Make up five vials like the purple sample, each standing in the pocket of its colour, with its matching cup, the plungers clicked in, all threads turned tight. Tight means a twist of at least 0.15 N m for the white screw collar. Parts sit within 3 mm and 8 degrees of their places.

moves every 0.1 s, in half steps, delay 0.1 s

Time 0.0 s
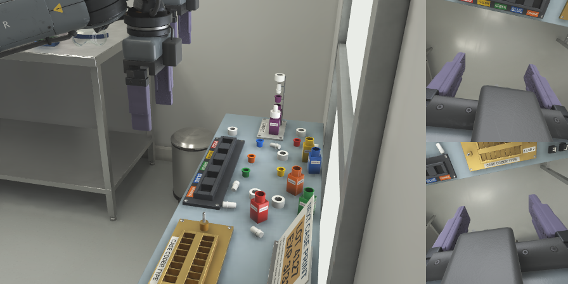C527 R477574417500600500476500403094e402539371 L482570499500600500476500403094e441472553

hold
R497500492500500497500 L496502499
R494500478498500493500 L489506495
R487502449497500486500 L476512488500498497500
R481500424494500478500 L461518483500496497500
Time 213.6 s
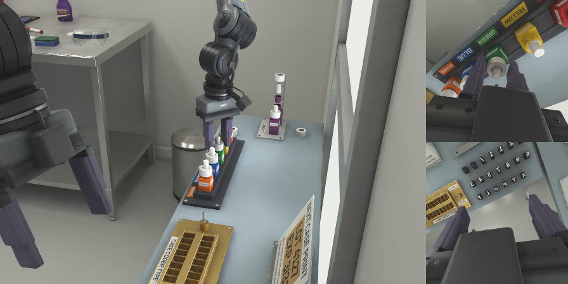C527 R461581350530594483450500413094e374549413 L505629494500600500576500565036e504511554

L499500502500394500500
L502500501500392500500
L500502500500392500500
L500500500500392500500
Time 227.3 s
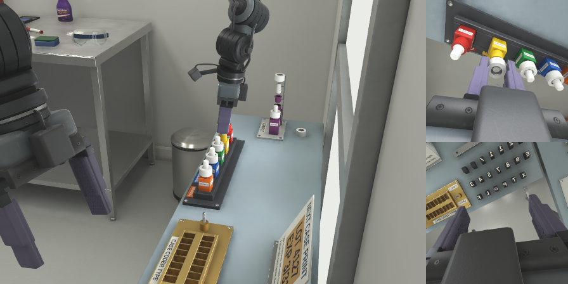C527 R461581350530594483450500413094e374548413 L508625509489599499495499400027e500505562

R500500500
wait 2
L502502501
L504504500500498500500
L503506499
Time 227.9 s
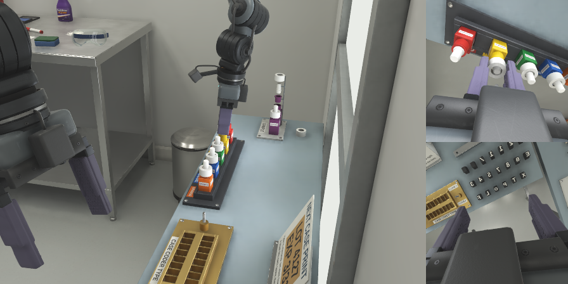C527 R461581350530594483450500413094e374548413 L508626509489599499496499400027e500505562

L500506500
L496506500
L496504500
L497504501
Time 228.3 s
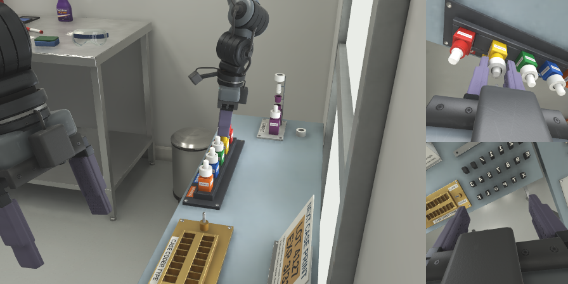C527 R461581350530594483450500413094e374548413 L508627509489599499496499400027e500506561

L500504500
hold
L500502500
hold
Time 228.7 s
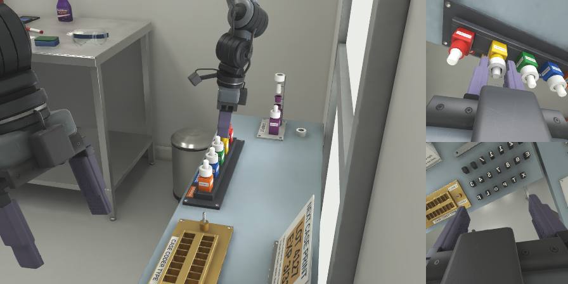C527 R461581350530594483450500413094e374548413 L508628509489599499496499400027e500507561

hold
L500502500500500491500
L500504500501500485500
L499506502501500485500
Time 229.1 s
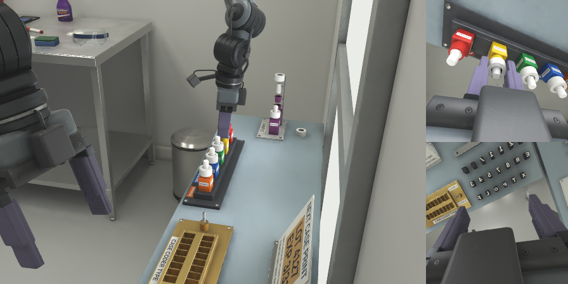C527 R461581350530594483450500413094e374548413 L508628509493600500496499400027e499506562

L503508499499506488500
L500506500498528495500
L500504500501554498500
L500504500501578498500
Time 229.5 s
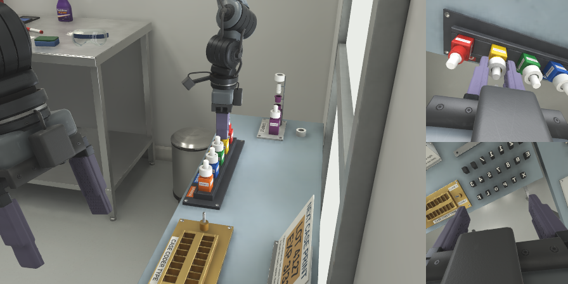C527 R461581350530594483450500413094e374548413 L508629509500600500475500403027e499506563

L500504500500594500500
L500504500500600500500
L500504500500602500500e515494492
L500504500500602500500
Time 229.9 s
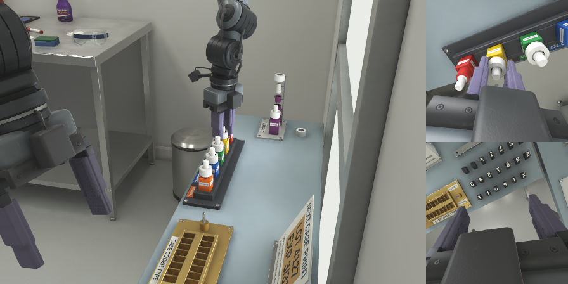C527 R461581350530594483450500413094e374548413 L508629509500600500422500437027e500505562

L500504500500602500500
L500504500498602499500
L500504500498602499500
L500504500500602500500
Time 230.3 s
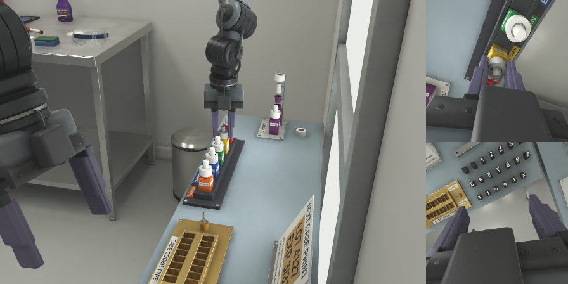C527 R461581350530594483450500413094e374548413 L508629509500600500400500509027e503504561

L500504500500602500500e514494490
L500504500500602500500
L500504500499602502500
L500502500499600502500
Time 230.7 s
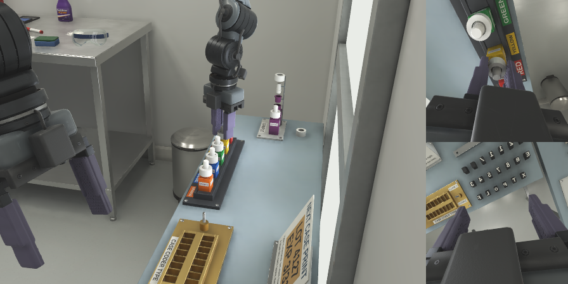C527 R461581350530594483450500413094e374548413 L508629509500600500443500582027e506502559

L500502500500600500500
L498504499500602500500
L500502500500602500500
L499502502500600500500e515492488
